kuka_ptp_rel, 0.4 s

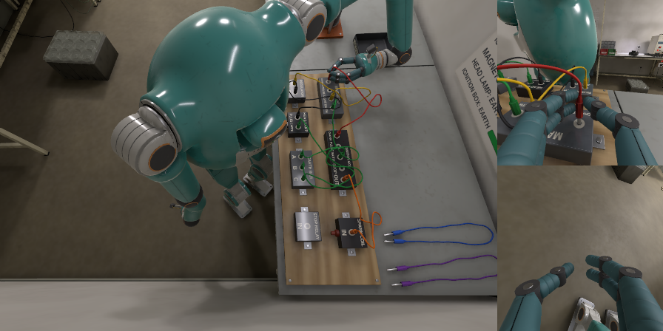R joints 21 -1 124 24 91 42 20, -128 -315 360, -67 7 -74, -38 82 43, 17, tips 0 -18 145, 12 16 146, -12 16 146. L joints 23 98 -66 92 154 -101 -68, 108 410 873, -57 -81 -14, -81 58 -4, 8, tips 0 13 146, 12 -11 147, -12 -13 147. Torso joints 452. Base. Camera 357 -235 1580, -29 23 -93, 71 70 -5

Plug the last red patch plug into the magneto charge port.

R: PTP_REL {A1 0.04, A2 -0.04, A3 0.02, A4 0.10, A5 0.03, A6 0.00, A7 -0.05}
R: GRIP(16.7)
L: PTP_REL {A1 0.01, A2 -0.44, A3 -0.01, A4 -0.43, A5 -0.18, A6 -0.03, A7 -0.01}
L: GRIP(0.0)
L: SET_thumb({thumb_x 0.0, thumb_y -33.3, thumb_z -22.6})
L: SET_index({index_x 0.0, index_y 25.1, index_z -15.5})
L: SET_middle({middle_x 0.0, middle_y 27.0, middle_z -14.0})
